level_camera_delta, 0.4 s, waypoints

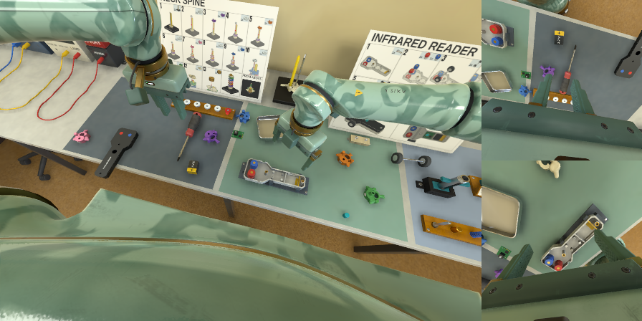R 143 465 261, 0 100 0, 61 0 -79, 110. L -165 354 311, 1 100 1, -97 0 26, 34. Base. Camera 1362, 0 90 45, 100 0 0

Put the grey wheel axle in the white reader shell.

R625492507499577499500 L500500500 B500500500
